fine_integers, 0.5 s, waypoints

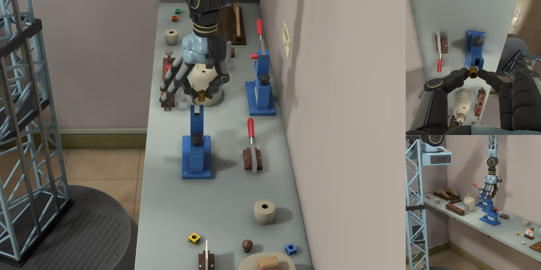R 528 57 230, -3 -2 -100, -89 -46 4, 15, tips 0 -21 176, 30 102 174, 0 18 178, -30 98 175. Base. Camera 1033 -1218 1136, -29 74 -61, 93 37 1
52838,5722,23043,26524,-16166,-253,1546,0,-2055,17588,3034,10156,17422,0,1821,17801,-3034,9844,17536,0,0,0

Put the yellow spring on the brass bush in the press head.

49497,10519,18939,27446,-14392,-364,45,0,-1408,17393,3034,10839,16968,0,926,17489,-3034,9831,17545,1,0,-3
